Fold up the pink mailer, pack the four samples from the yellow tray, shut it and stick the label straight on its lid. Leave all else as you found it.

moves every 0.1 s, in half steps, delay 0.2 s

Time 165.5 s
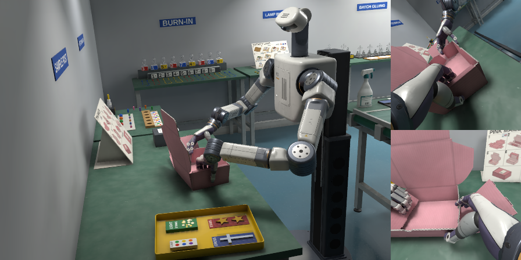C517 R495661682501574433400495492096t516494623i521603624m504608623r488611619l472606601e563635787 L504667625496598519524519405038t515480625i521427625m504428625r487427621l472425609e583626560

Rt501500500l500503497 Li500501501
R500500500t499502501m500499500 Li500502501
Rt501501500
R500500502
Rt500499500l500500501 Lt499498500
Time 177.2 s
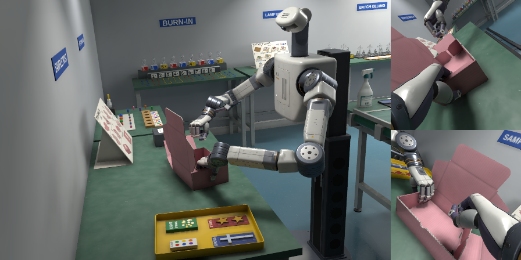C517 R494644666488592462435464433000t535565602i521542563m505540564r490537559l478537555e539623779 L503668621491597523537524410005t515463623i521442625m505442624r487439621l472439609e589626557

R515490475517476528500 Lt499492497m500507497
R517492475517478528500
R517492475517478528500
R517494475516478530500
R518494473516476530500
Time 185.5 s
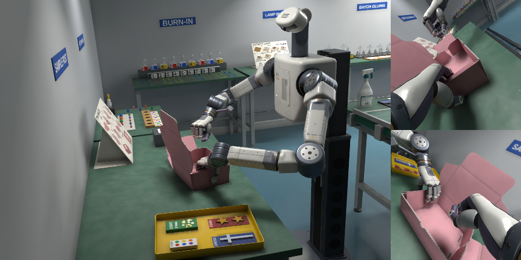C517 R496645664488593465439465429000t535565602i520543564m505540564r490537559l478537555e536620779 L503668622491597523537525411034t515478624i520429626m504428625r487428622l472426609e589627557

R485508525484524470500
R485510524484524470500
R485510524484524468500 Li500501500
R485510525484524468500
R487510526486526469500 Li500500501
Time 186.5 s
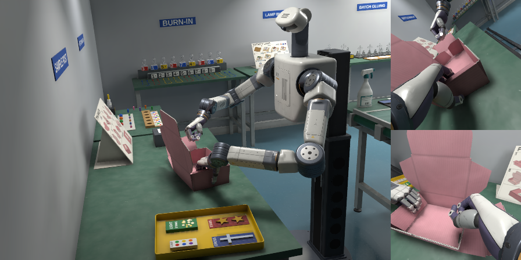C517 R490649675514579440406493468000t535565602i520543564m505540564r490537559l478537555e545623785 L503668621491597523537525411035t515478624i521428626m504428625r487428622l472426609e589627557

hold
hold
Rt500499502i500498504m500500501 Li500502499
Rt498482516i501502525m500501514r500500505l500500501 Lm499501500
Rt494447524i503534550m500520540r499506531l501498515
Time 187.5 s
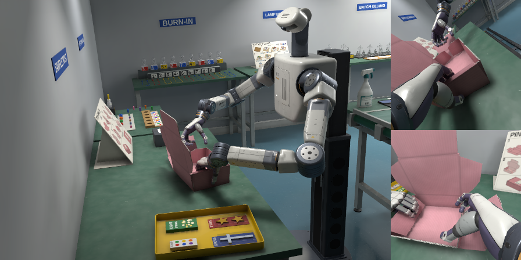C517 R488649677517574435403500475096t522487622i523606617m505594617r487577615l475556601e546623787 L503668621491597523537525411034t515478624i521429625m503429625r487428622l472426609e589627557

Rr501510494
Rt500499499l502503496 Li500500501
Rm500501499
R500502500t496501499i500499501r500499501l500500499
R499516496500500502500m500499501r500499501 Lm501500500
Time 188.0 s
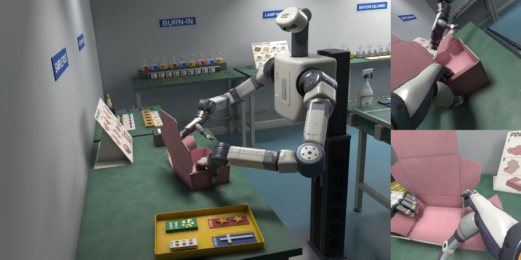C517 R488649677517574435403500475096t519463608i521630607m504630608r487631605l469624585e546623787 L503668621491597523537525411034t515478624i521429625m503429625r487428622l472426609e589627557

R498534489499502504500t497501500 Li499501499
R498544489
R499542494
R502534498500500502500
R506528501499500504500
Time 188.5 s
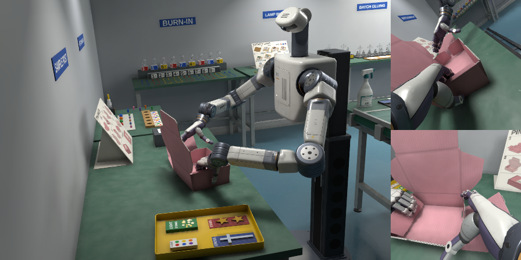C517 R488654676515574435403498476096t515464607i521629608m504630609r487630605l470622587e547625785 L503668621491597523537525411034t515478624i520429625m504428625r487428622l472426609e589627557

R508522502 Li501500500
R507516504
R507514504
R506512501t499501501
R504510501 Li500501500
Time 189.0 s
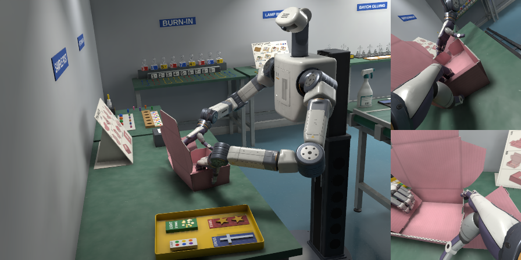C517 R489660676513574434403496476096t516464606i522630608m504630609r487630605l470622587e549628785 L503668621491597523537525411034t515478624i521428625m504428625r487428622l472426609e589627557

Ri497498501
Ri496498501m501498501 Lm499501499
Rt498501501i496497501m501497501
Ri496498501
R498506500t499501500i497488509m501488509r500490509l502489510
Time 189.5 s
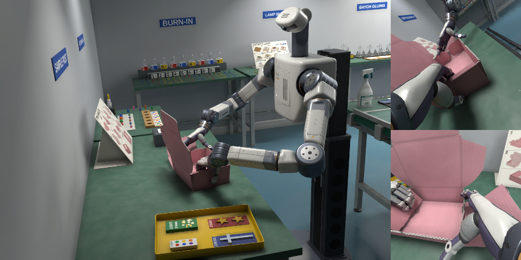C517 R490661676513574434403495476096t516464607i523630608m504631608r487630605l470622587e550628785 L503668621491597523537525411034t515478624i521428625m504428625r487428622l472426609e589627557

R496504499i498488509m501488510r500488510 Li500501500m500501500
R494504501i498487509m501487509r500487509l501495505
R491504502t499504503i498499500m501497501r500496503l500503498
R491506502t499505504i497501499m501501498
R491506502t499507506i497500500m501500499r500499501l500501500
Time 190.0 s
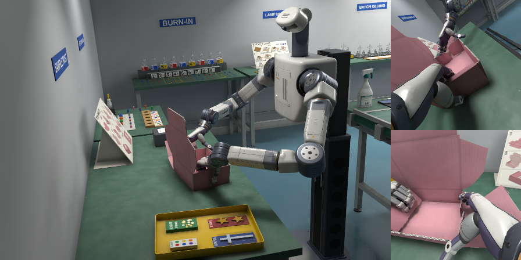C517 R489661676513574434403495476096t516463606i524617617m503621617r488617615l472611597e550628785 L504668622491597523537525411034t515478624i521429625m503429625r487428622l472426609e589627557

R491506502 Lm501500501
R491504504
R491504504
R491504504t498504503i497497501m501497502r500499501l500499501
hold
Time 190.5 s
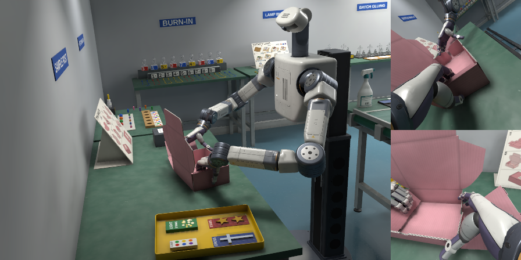C517 R488661677513574434403495476096t517468611i523618617m503622615r488616617l472613596e549628785 L504668622491597523537525411034t515478624i521429625m504428626r487428622l472426609e589627557

R495504503 Lm500501499
R496504501t498504502i498497502m501497502r500498501l500498502
Rt498504502m501496502r500497501
R498504500t498504502i498497502m501496502r500497501l500497502
Rt499504502i498496502m501496503r500497502l500497502
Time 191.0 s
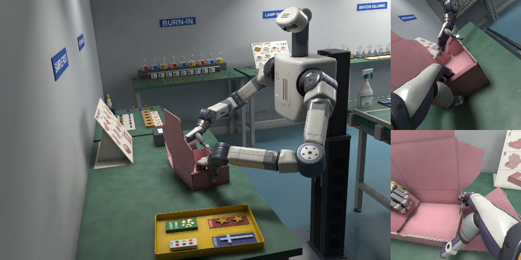C517 R487660677513574434403495476096t517474615i523615618m503619617r488614618l472611598e549627785 L504668622491597523537525411034t515478624i521429625m504429625r487428622l472426609e589627557

Rm501495503
Rt499503502i497496502m501495503r500497502l499500500
Li499501500m499500500
Rt499503501i497496502m501495502r500498501l499500500 Lt500496500m499505500r500505500l500505500
R502508498t499504501i497496502m501494502r500498501 L498498502i500501500m500505500
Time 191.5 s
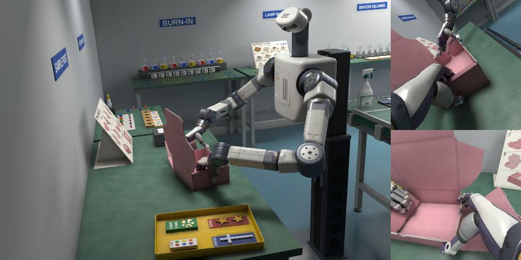C517 R487660677513574434403495476096t516478617i524612620m503617619r488610620l472605602e549627785 L504668622491597523537525411034t515478624i521429625m504429625r487428622l472426609e589627557

R504510501i497496502m501494503r500498501l500499500 L496496501500498500500t500496500i501500500m501500500r500506500l500505500
Rt500503502i498496502r500498501 L496496499t500501500i501501500m500501500r500505500l500504500
Rt500503502m501495503r500498500 L498498498t500494499i500504499m500502499r500502499
Rt499503502i497496501m501494502l499502499 L499498494t501486496i499508498m500505498r500504499
Rt499504501i497496501m501493502r500498500l499502499 L502500492t501480494i499510497m500506498
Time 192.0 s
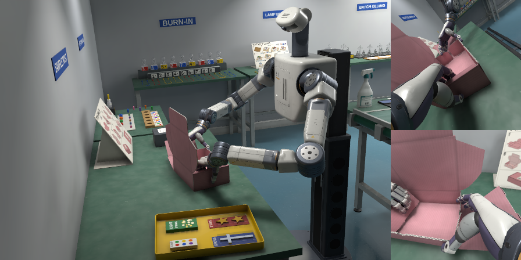C517 R487661677513574434403495476096t516481619i524609623m503615621r488607622l473601604e549627785 L503667622491597523538525411030t515476624i521430625m504431625r487434622l472433609e589627557

Ri497496502 L501500494t501483495i500507498
L501500496i500506499m500503500r501504499l500502500
Rt500503501 L501502496i500505499m500503500r501502499l500503500
Rt500504501i497496501m502494502r500499500 L501506496t501490497i500505499
Rt500506502i497495501m502493502 L501506496i500505499m500503500r500501500l500502500
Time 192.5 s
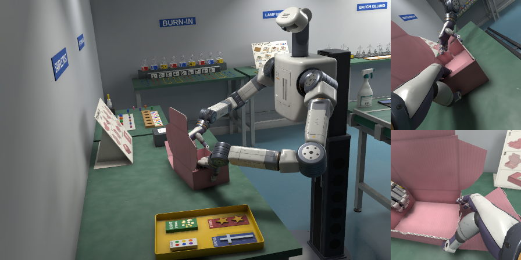C517 R487661677513574434403495476096t515484619i524607624m502613622r488604622l472601604e549627786 L504667620491597523538525411011t516464622i521439623m504438624r488438621l472435609e590626557

Rt500507502l500501500 Lt500491498i500505499l500502500
Rt499508502i497496501 Lt501491498i500505499m500503500l500503500
Rt499506502 Lt501490497i500506498m500503499
Rt499501500i498500500m502494502 Lt501489496i500507498m500504499r500501500
R498506498t499499500i498502500m502495502 Ll501503499
Rt499498499i498503499
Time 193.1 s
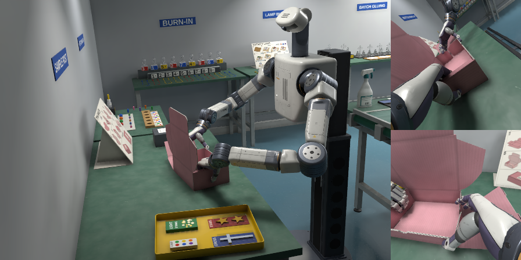C517 R487661678513574434403495476096t516486621i523602625m502612623r488604622l472602604e549627786 L504668619491597523538525411006t516462622i521442623m504441624r488439621l472438610e590626557

Rt499498499i498504499m502496501 Lt501488496r500501500
Rt499498499 Ll500501500
Rt499500500m502495502 Lm501504498
Rt500499499i498506497m502498500r499504498l500504498 L498502500i499507498r500501500
Rt500497499i498510495m502502498r499510496l500508495 L498504500l501502499
Ri498512494m502504497r500511495
R500502498t500497499i497513493l500506496 Lr500501500
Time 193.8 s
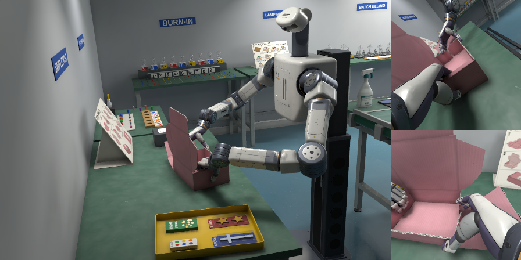C517 R487661678512574434403495476096t515482619i524604625m502612623r488606621l472604602e549627786 L504668619491597523538525411005t516462622i521442624m505442624r488440621l472439610e590626557

R498498500i497513492l500504497 Ll500501500
R498488500i496512491m502500499
R498476500i496513490r500501500 Lm500505498r500502499
R500458502i496512490m503497501
R500442502i497506494
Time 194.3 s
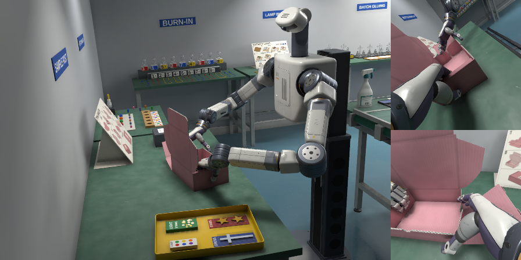C517 R487660677514574435403496475096t515479618i523615619m503618619r488615616l472612597e549627785 L504669619491597523538525411005t516461622i521442624m505442624r488441621l473439609e590626557

R500440500i501495504m500499501
R500462500i502491507
Rm499500500
Rt501501500
Rt502500500
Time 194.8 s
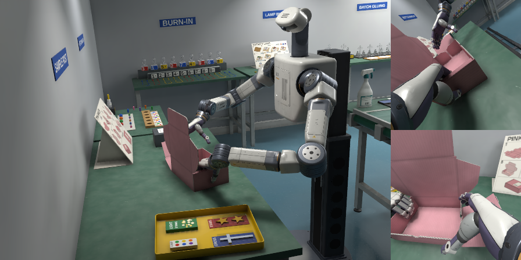C517 R487650677513574435403496476096t515478618i521617617m505616620r488616616l472613596e547624787 L504669619491597523538525411005t516462622i521442624m505442624r488441621l473439609e590626557

Rt503500500
Rt509508504i500504498m500502500
Rt541534503i502510495m500511498r499505498l499501499 Lt500489497i500508498m500505498l500501500
Rt559566488i504520486m500523493r498511494l496504496
Rt546590466i505522482m500529487r496519490l492508493
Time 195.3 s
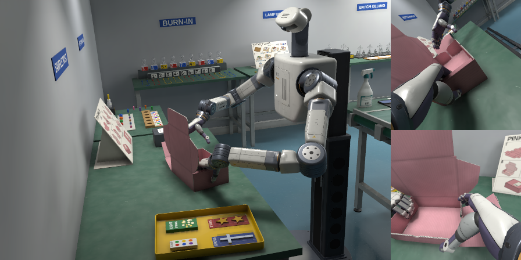C517 R487650677514574435403496476096t523483620i521618617m504617620r488616616l472613596e547624787 L504669619491597523538525411005t516462622i521442624m504442624r488441621l473440609e590626557

Rt502591455m500525485r496519487l490509490 Lt500487495i500509497m500506497
Rt480561466i502508492r497513490l492506493
Rt480526487r499507493l496503496
Rt489505500i500486511m500496504r500502498
Rt497491511i497435520m500452524r501478515l500496503
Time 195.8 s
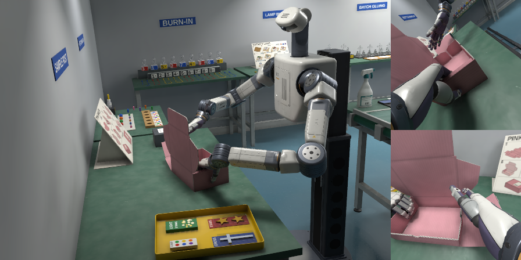C517 R487650677514574435403496476034t565599575i527642598m504653603r483640602l462619590e547624787 L504669619491597523538525411005t516462623i522442625m504442624r488442621l472440609e590626557

Rt493480519i494405489m501402506r504425516l505461516
Rt482471521i494423455m501399458r507400477l514426497
Rt477475516i497467449m501442439r506427442l515428462
Rt482485507r503472450l504462451
Rt492494502l506493467
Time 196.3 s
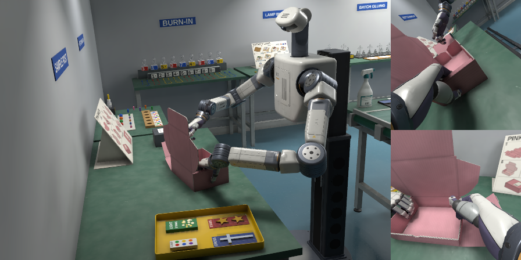C517 R487650677514574435403496476000t547577598i521542580m505543591r489547599l473557599e547624787 L504669619491597523538525411005t516462623i522442625m504442624r488442621l472440609e590626557

Rt498497501i500500497m500500496r500500494
R500500498m500500498r500501495l501501496
R504496491504492509500t499498500
R510492482510484520500r500501498 Lt499488496i499509497m500507497l501501500
R513488474514478529500
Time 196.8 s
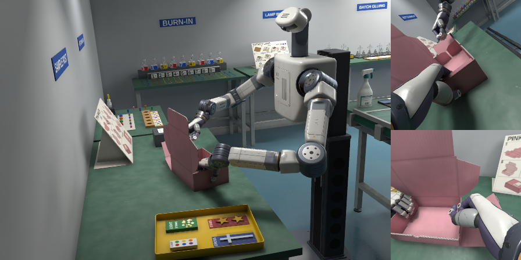C517 R488650677513575435403495474000t535566602i521542564m505540564r490537559l478537554e546624786 L504669619491597523538525411005t516462623i522442625m504442624r488442621l472440609e590626557

R516488473516476532500
R513488474516476530500
R513490474516476530500
R515490475516476530500
R515490475516476530500e480488490
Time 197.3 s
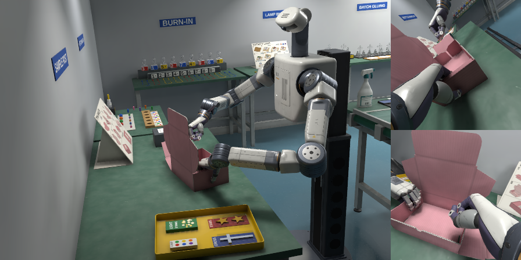C517 R490647672506584446412478457000t534565602i521542564m505540564r490538559l478538554e543623784 L504669619491597523538525411005t515462623i521443625m503443624r488442621l473440609e590626557

R515488475516476530500
R515488475516476530500
R516490473514476529500 Lr500500501l499501500
R513490474514476529500
R515492475514476529500 Lr500501500
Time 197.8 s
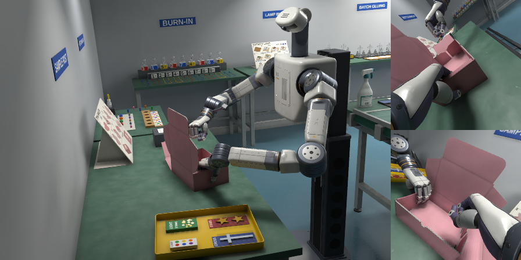C517 R494645666493591458430466437000t534565602i521542564m505540564r490538559l478538554e539621781 L504669619491597523538525411005t515462623i521443625m503443624r488442621l473440609e590626557

R515490476516478530500 Lr500502499l500502499
R517492475516478530500
R515490475516476530500
R515492475516476530500
R515492475516476530500
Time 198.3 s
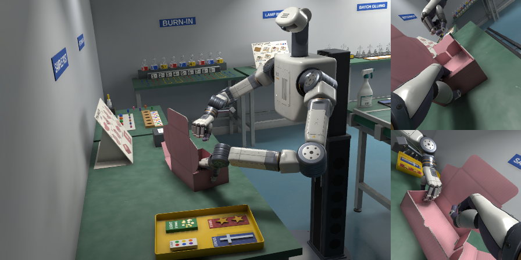C517 R497643661477592468454461421000t534565602i521542564m505540564r490538559l478538554e534619777 L504669619491597523538525411005t515462623i521443625m503443624r488442621l472441609e590626557

R518494473516476530500 Lm501507497l501501500
R516494473514476529500
R516494473514476529500
R518496473516476530500
R518496471516476530500
